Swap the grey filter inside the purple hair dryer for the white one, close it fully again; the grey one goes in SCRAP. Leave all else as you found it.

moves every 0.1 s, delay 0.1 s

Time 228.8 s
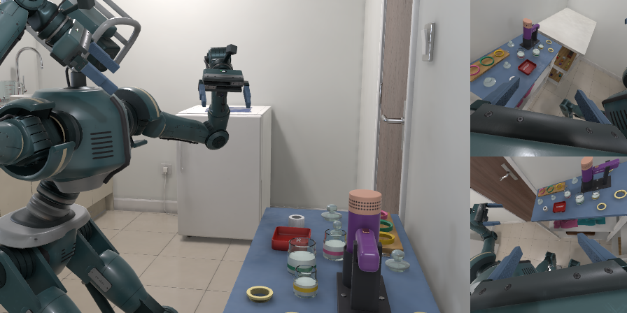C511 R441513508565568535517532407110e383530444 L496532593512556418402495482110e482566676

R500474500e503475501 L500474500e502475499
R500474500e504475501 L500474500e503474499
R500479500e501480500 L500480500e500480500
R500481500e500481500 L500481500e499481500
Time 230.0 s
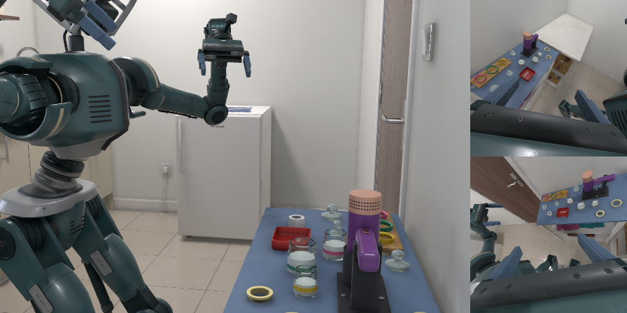C511 R441494508565568535517532407110e382512444 L496514593512556418402495482110e482547676

hold
B503496502
B508490505
B513484508
B518478511
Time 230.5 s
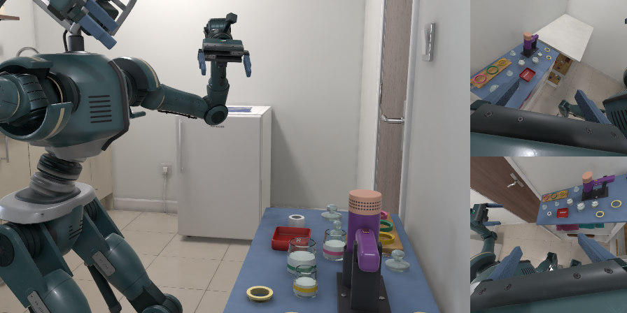C511 R442494505564568535517532407110e386512439 L496514590513556418402495481110e482547673

B522473514
B525470516
B528468517
B529466518
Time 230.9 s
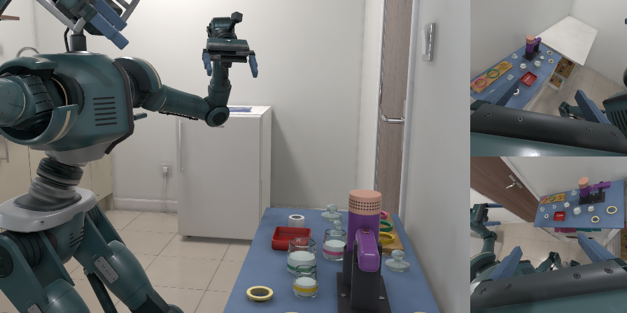C511 R451494493563568538522532408110e399512423 L502514580516556419403495477110e484547661

B528466518
B527467517
B525470515
B522474513
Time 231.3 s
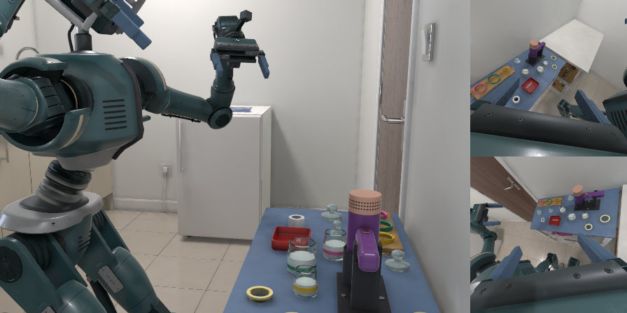C511 R463494478561568541526532409110e413512406 L509514568521556420404495472110e486547648

B518479511
B514484509
B509490506
hold
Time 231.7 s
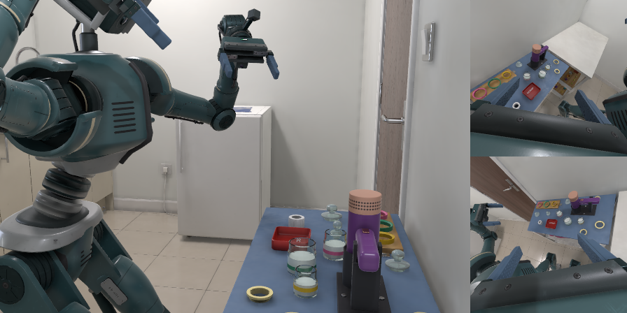C511 R470494470559568543529532410110e422512398 L513514561523556420405495469110e488547642

hold
hold
hold
hold
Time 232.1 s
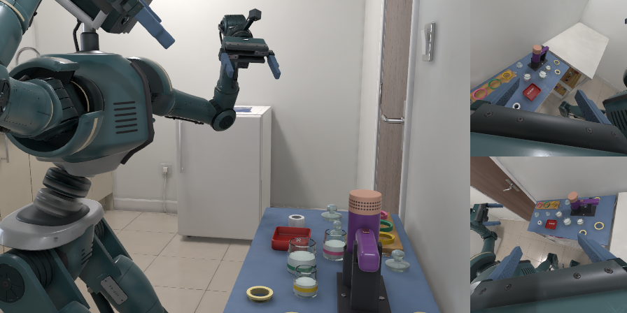C511 R471494470559568543529532410110e422512398 L513514561523556420405495469110e488547642

hold
hold
R507505500500503502466
R515510501501507504500
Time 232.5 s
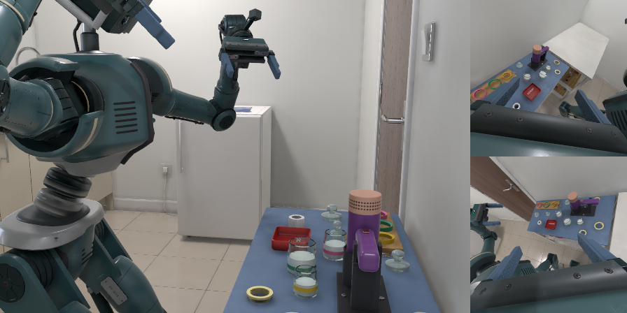C511 R472495470559569542528532409109e423512398 L513514561523556420405495469110e488547642

R525517502501511507500
R532522502501514508500
R536524502501515509500
R536525502501516510500
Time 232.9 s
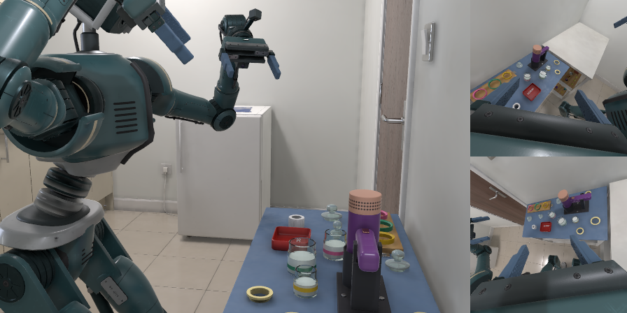C511 R485504470558575532506536407076e431510400 L513514561523556420405495469110e488547642

R536525502501517510500
R536525502502517510500
R536525503502516509500
R535525503501516509500
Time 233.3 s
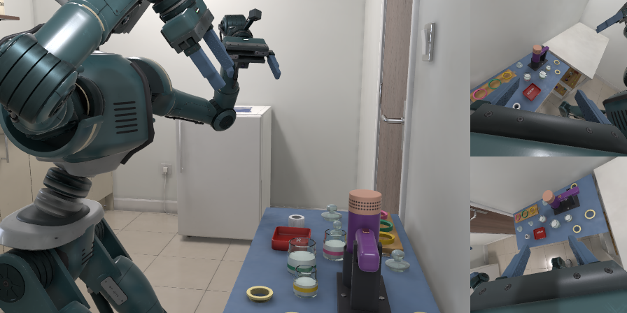C511 R500515471552583521477537410076e443509403 L513514561523556420405495469110e488547642

R535525503501516510500
R535524503501516510500e526496514
R534525503501516509500e526499515
R534524503501516509500e526501516
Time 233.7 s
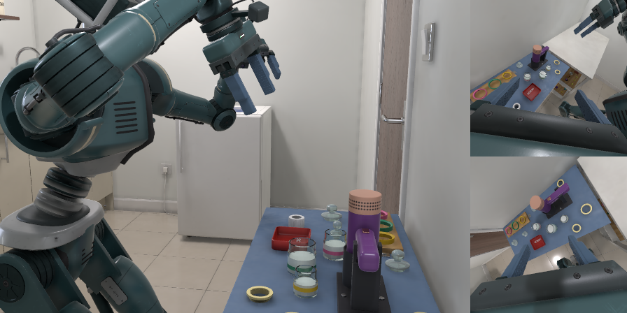C511 R515526472542590510451532419076e456508410 L513514561523556420405495469110e488547642

R534524503502516510500
R534524504502516510500
R534524504501516509500
R534524504501516509500
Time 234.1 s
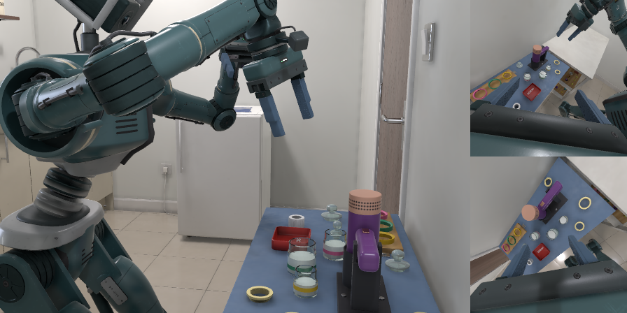C511 R530537473530595503428525435076e468509418 L513514561523556420405495469110e488547642

R534524504501516509500
R533524504502516509500
R533524504502516510500
R534524504501516510500
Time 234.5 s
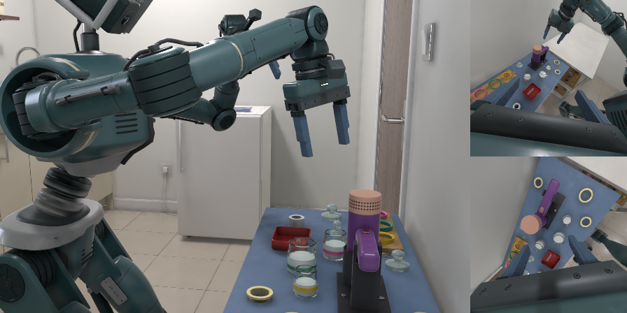C511 R545548474515599500412514455076e479512431 L513514561523556420405495469110e488547642

R534524505501515509500
R532522505502514508500
R524518504501512507500
R517512503501508505500
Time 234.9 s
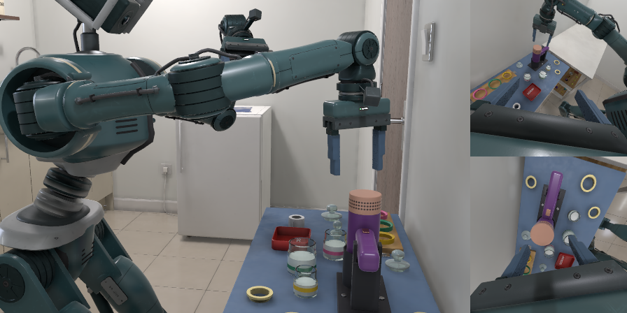C511 R558558476502600499403502475076e489515448 L513514561523556420405495469110e488547642

R509506502501504502500
hold
hold
hold
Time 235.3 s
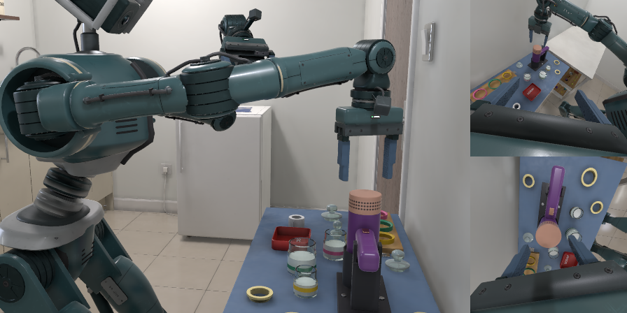C511 R560559476500600500402500479076e490516453 L513514561523556420405495469110e488547642

R501499500
hold
R500500500
hold
hold
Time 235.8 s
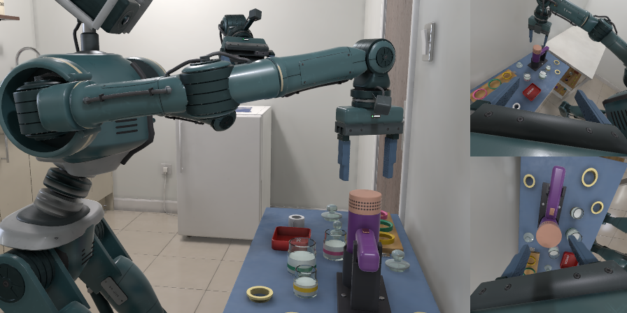C511 R561559476500600500402500479076e490515453 L513514561523556420405495469110e488547642

R500507499500500500494
R500514498
R500521498
R500525499
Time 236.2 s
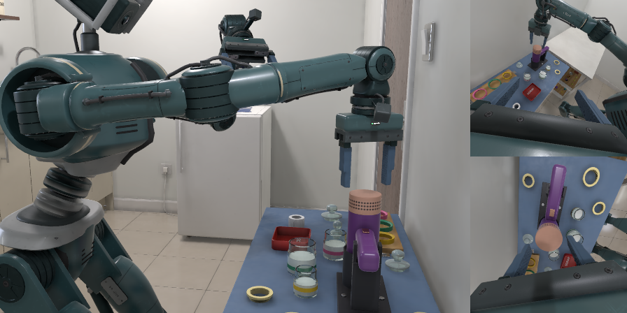C511 R561565476500600500402500479070e490518451 L513514561523556420405495469110e488547642

R500523499
R501517500
R500509500
hold
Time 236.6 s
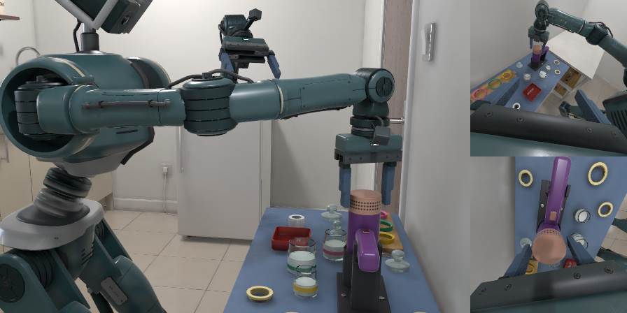C511 R561572475500600500402500478070e490522450 L513514561523556420405495469110e488547642

R500500500
hold
R500500500500500500460
R500500500500500500460
R500500500500500500460
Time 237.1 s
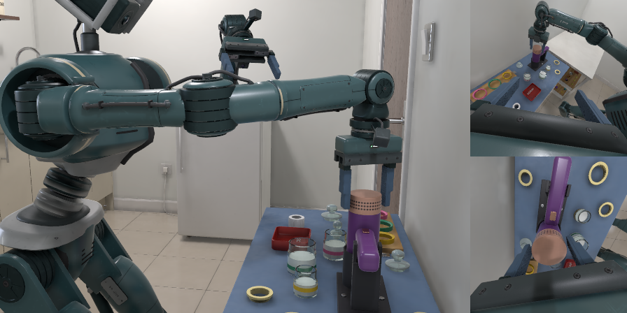C511 R560572475500600500402500478059e490522450 L513514561523556420405495469110e488547642

R500500500500500500460
R500500500500498500490
R500500500500487500490
R501500500500473500490
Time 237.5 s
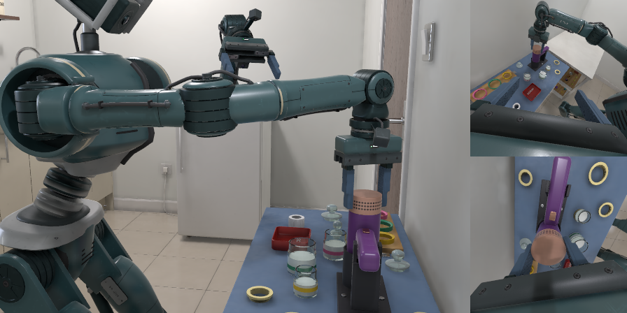C511 R560572475500600500403500475057e490522450 L513514561523556420405495469110e488547642

R501500500500460500500
R500500500500451500500
R500500500499447499500
R500500500499446499500
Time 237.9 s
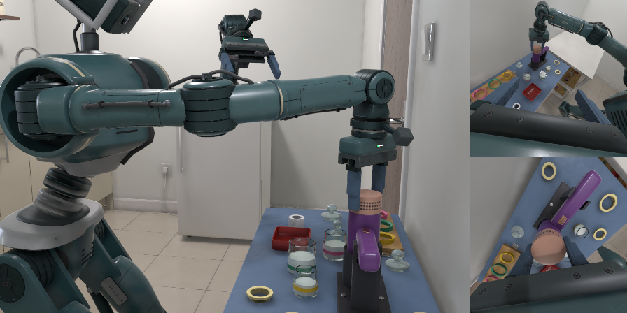C511 R560572475500600500436500423057e490522450 L513514561523556420405495469110e488547642

R501500500500447500500
R501500500500446500500
R501500500500447499500
R501500500500447499500
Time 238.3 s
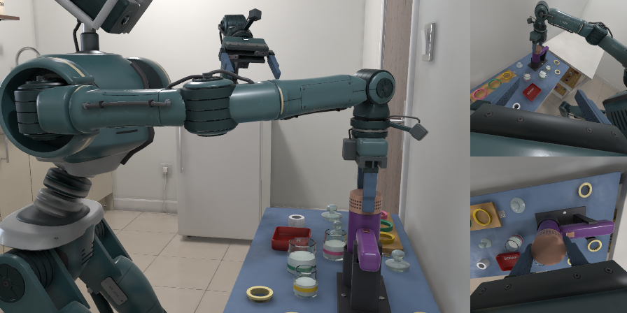C511 R560572475499600500511500401057e490522451 L513514561523556420405495469110e488547642

R501500500500446499500
R500500500500446499500
R500499500500447499500
R501500501500447499500
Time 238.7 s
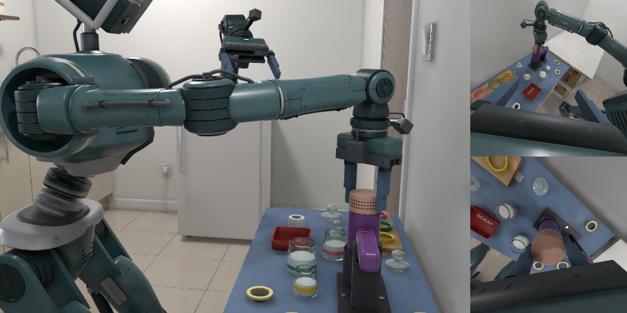C511 R560572475500600500579500439057e490522450 L513514561523556420405495469110e488547642

R501500501500447499500
R501500501500446499500
R501500500501446499500
R501500500501447500500
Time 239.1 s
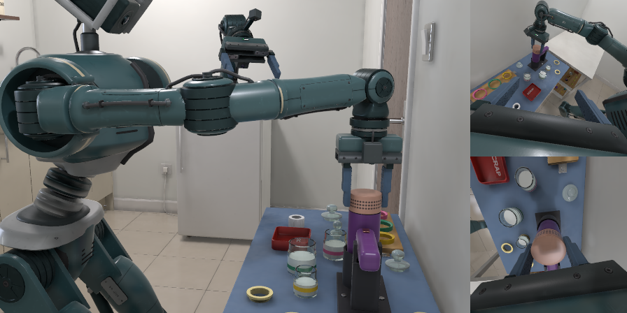C511 R560572475500600499599500514057e490522451 L513514561523556420405495469110e488547642

R500500501501447500500
R500500501501447499500
R500500501501446499500
R500500500501448500500
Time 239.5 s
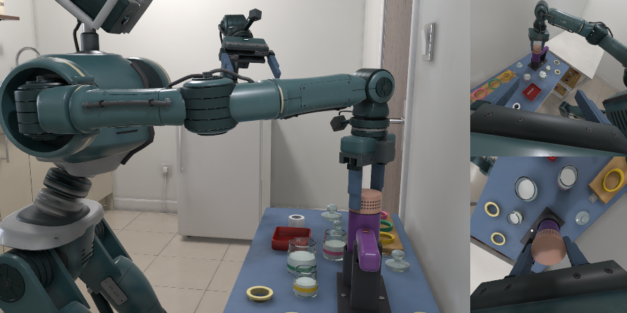C511 R561572475500600499559501581057e490522451 L513514561523556420405495469110e488547642

R500500500501456500500
R500500500501466500500
R500500500501480500500
hold
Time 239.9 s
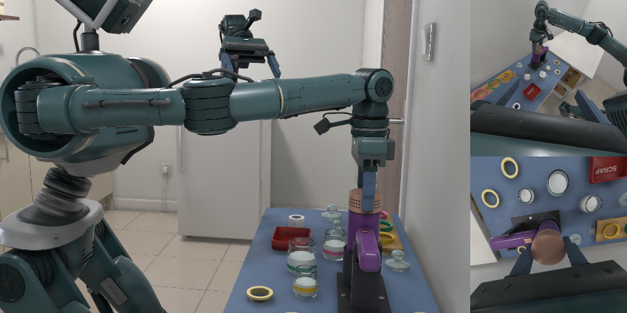C511 R561572475500600499503501600057e490522451 L513514561523556420405495469110e488547642

R500500500501499500500
hold
R500500500501500500512
hold
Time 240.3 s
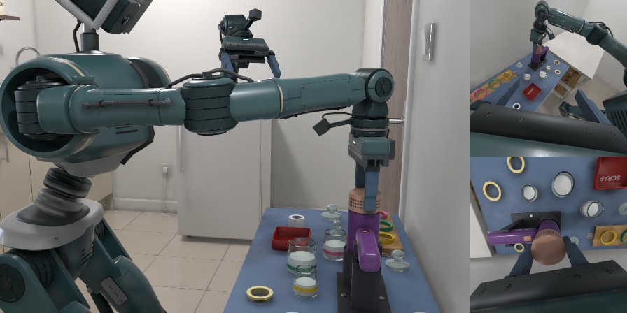C511 R561572475500600499500501600057e490521451 L513514561523556420405495469110e488547642

hold
hold
R500500500500502500500
R500500500500514500500
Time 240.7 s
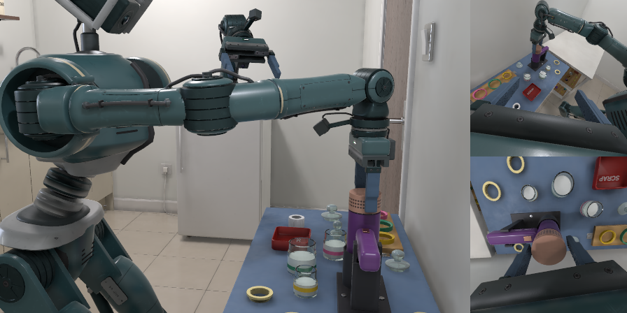C511 R561572475500600500501500600069e490522450 L513514561523556420405495469110e488547642

R500500500500527500500
R500500500500540500500
R500500500500550500500
R500500500500553500500
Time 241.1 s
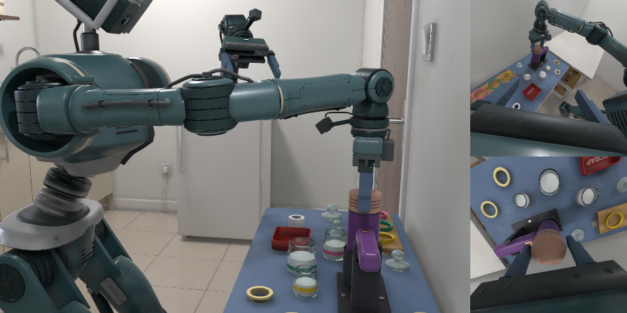C511 R561572475500600500546500589069e490522450 L513514561523556420405495469110e488547642

R500500500500554500500
R500500500500554500500
R500500500500554500500
R500500500500554500500
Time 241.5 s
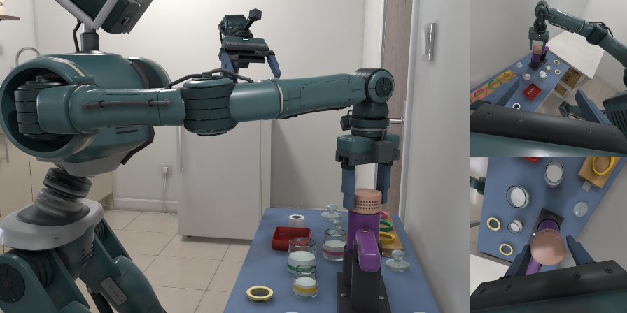C511 R561572475500600500596500528069e490522451 L513514561523556420405495469110e488547642

R500500500500554500500
R500500500500554500500
R500500500500554500500
R500500500500554500500
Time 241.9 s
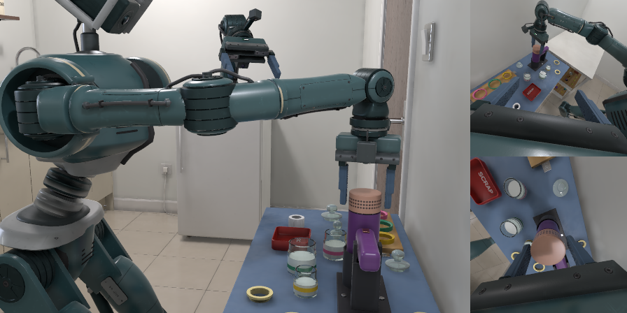C511 R561572475500600500586500449069e490522451 L513514561523556420405495469110e488547642

R500500500500553500500
R500500500500554500500
R500500501500554500500
R500500500500555500500
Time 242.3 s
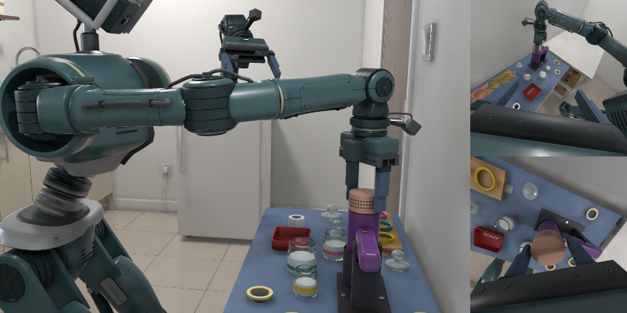C511 R561572475500600500522500403069e490522451 L513514561523556420405495469110e488547642

R500500500500555500500
R500500500500554500500
R500500500500553500500
R500500500500553500500
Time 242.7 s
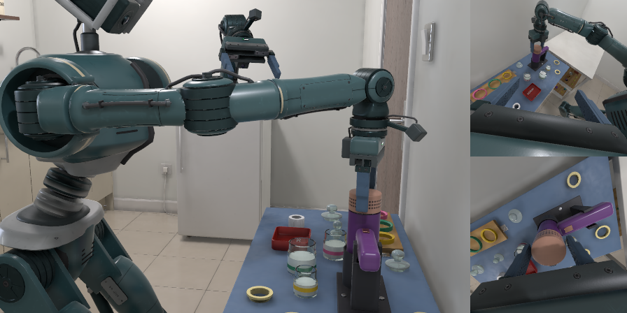C511 R561572475500600500444500417069e490522451 L513514561523556420405495469110e488547642

R500500500500554500500
R500500500500554500500
R500500500500554500500
R500500500500554500500
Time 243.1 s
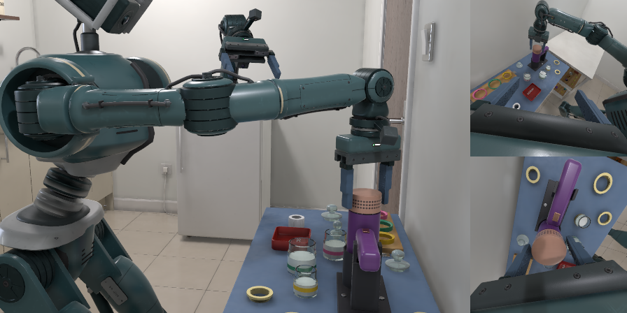C511 R561572475500600500401500483069e490522450 L513514561523556420405495469110e488547642

R500500500500553500500
R500500500500546500500
R500500500501535500500
R500500500501519500500
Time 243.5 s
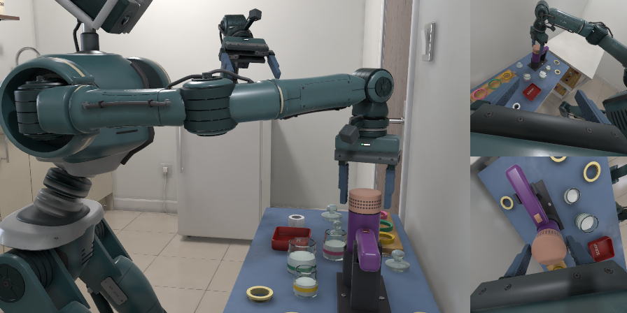C511 R561572475500600500415501553069e490522450 L513514561523556420405495469110e488547642

R500500500500506500500
R500500500
hold
R500500500500500500460
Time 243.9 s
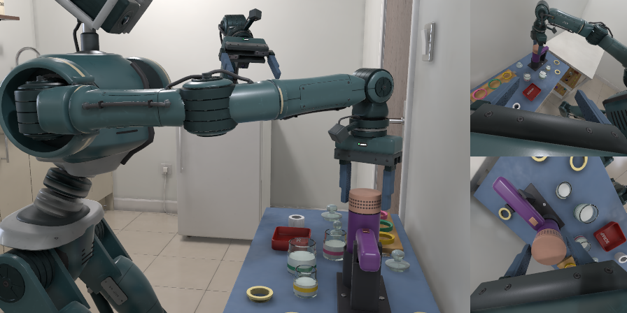C511 R561572475500600500421500562069e490522450 L513514561523556420405495469110e488547642

R500500500500500500460
R500500500500500500460
R500500500500500500460
R500500500500498500490 L500501499
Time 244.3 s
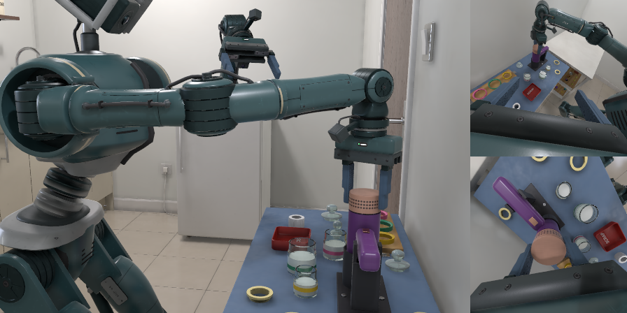C511 R561572476500600500421500562057e490522450 L513514561523556420405495469110e488547642

R500500500500486500490 L503504496501497501500
R500500500500473500490 L506508491503494502500
R500500499500460500500 L509514485505491503500
R500500499500450500500 L512520481506488504500
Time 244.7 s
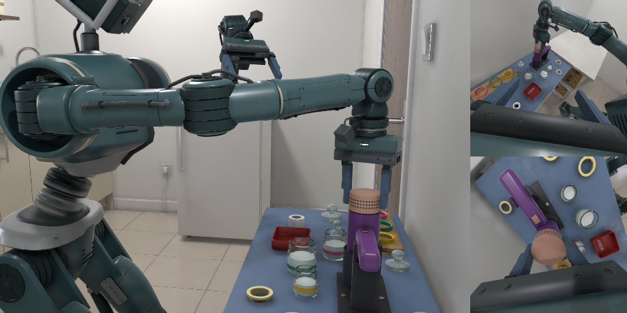C511 R561572476501600500407500537056e490522450 L515517558527559424407494463110e490546641

R500500499500447500500 L514522478507485505500
R500500500499446500500 L514522477507485505500
R500500500499446500500 L514522477507485505500
R501500499500446500500 L514522479507485505500
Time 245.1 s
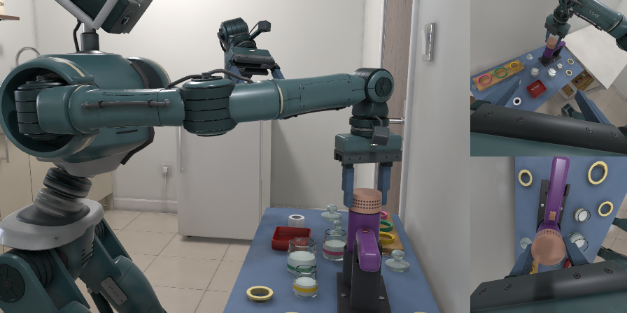C511 R560572476500600500409500459056e490522450 L521526548537569437418492443110e498543633

R501500499500446500500 L514522479507485505500
R500500500499446499500 L513522478507485505500
R500500500499445499500 L513522477508485505500e519489471
R500500500500446500500 L513522478508485504500e516480475
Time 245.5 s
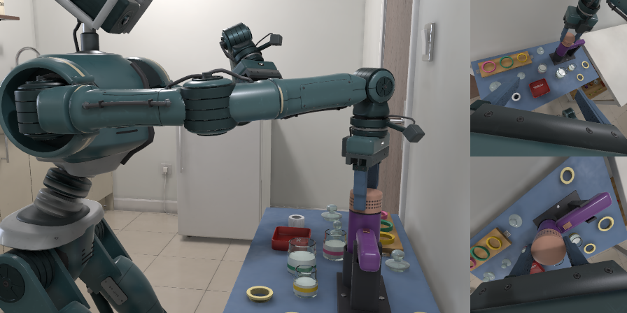C511 R560571475500600500466500406056e490522450 L527537539543578455434494425110e507539620

R501500500500446500500 L513522479507485504500e513476479
R500500500500445499500 L512521481506486505500e511478478
R500500500500446499500 L509516485505490504500e509487479
R500500500500446499500 L506511490504493503500e506491484
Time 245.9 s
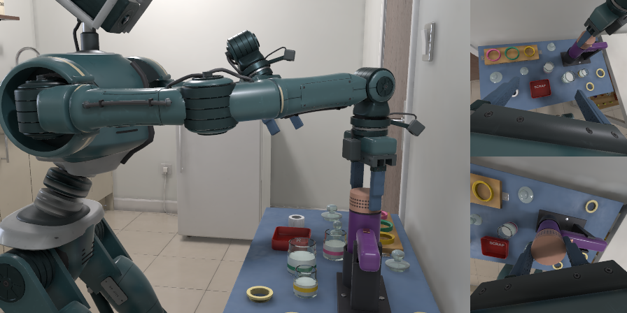C511 R560571475500600500545500411056e490522451 L532546530545585474452499413110e511531610

R501500501500446499500 L503505495e502491494
R501500501500446499500 Le500495500
R501500501500446499500
R501500500500446500500
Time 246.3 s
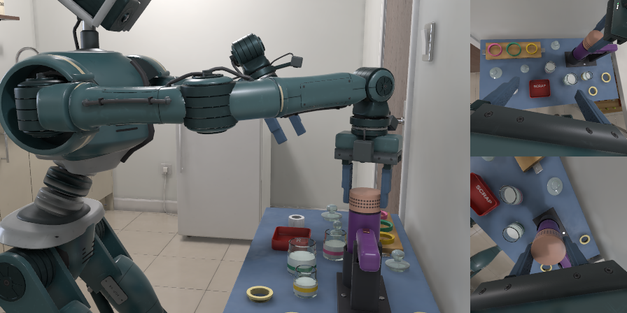C511 R560571475500600500596500472056e490521451 L533548528545587478456500410110e512529609

R500500500501446500500
R500500501501446499500
R500500501501446499500
R500500501501446500500
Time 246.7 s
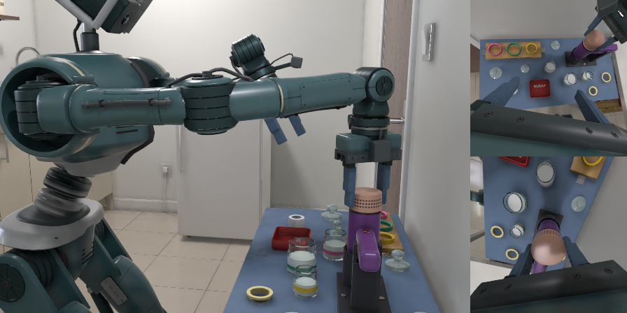C511 R560571475500600499586500550056e490521451 L533548528545587478455500410110e512529609

R500500500501446500500
R500500500501447500500
R500500500501455500500
R500500500501466500500
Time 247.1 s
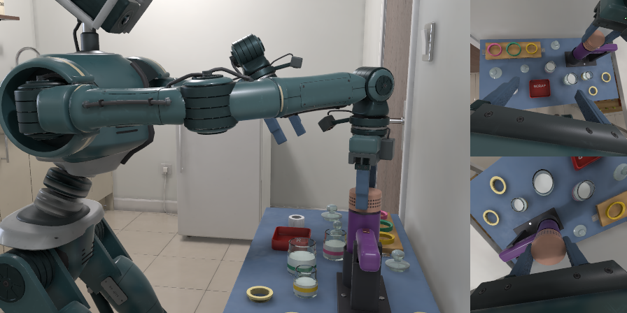C511 R561571475500600500525500597056e490521451 L533548528545587478455500411110e512529609

R500500500500480500500
hold
hold
hold
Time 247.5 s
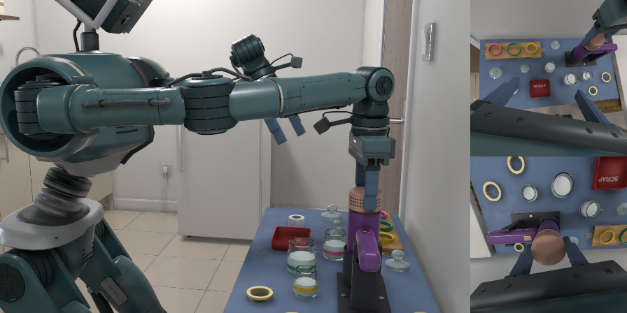C511 R560571475500600500500500600056e490521451 L533548528545587478455500411110e512529609

R500492500 L504502492500501500460
R500483500 L509504484500502499460
R499477499500500499500 L515506473499504499460
R497476495500501498500 L519508464499505499466
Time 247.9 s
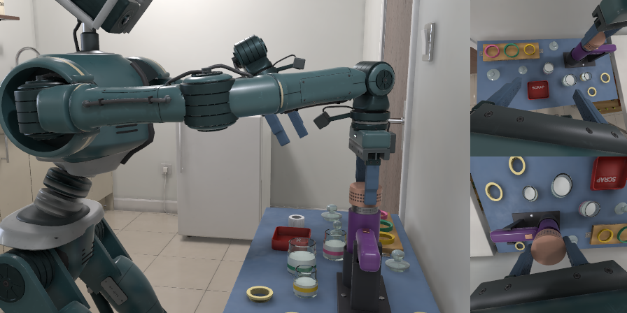C511 R560566475500600500501500600056e490518451 L536549523545586477453500412093e513529604

R492481482499504494500 L522510458499506499500
R486489469498506490500 L523510456499507498500
R480494460498507487500 L523510456499507498500
R478497458498508486500 L523510457499506498500
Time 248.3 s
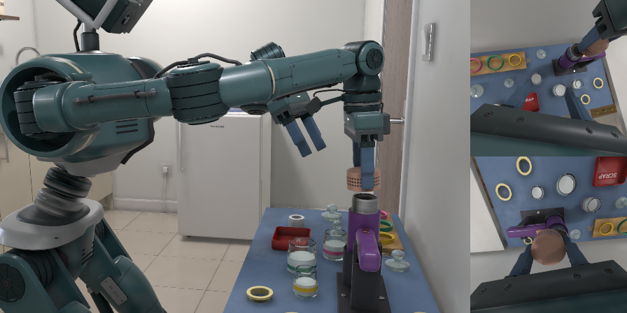C511 R556559466511599497507502600056e481516432 L545553505544585472445500416064e515530589

R478498458498508486500 L523510457499506498500
R478498457498507486500 L523509457498507498500
R478498457498507487500 L523509458498507498500
R479498460498507488500 L521509461499506498500
